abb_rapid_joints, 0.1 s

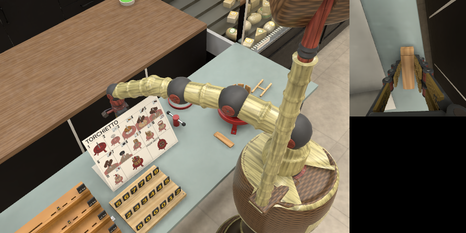R joints -20 79 12 30 0 58 116, 805 283 24, 0 0 -100, 100 -10 0, 31. Torso joints 412. Base. Camera -272 726 1415, 52 -38 -76, -64 -77 -5
MoveAbsJ [-20.0,79.3,12.4,29.5,0.0,58.3,115.6], vmax, fine, tool0;
g_MoveTo 31.2;
Set_torso [412.4];
Set_base [0.0,0.0,0.0];

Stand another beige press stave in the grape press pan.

MoveAbsJ [-20.0,78.2,12.8,30.2,0.0,58.3,115.6], vmax, fine, tool0;
g_MoveTo 21.0;
Set_base [0.1,0.0,0.0];
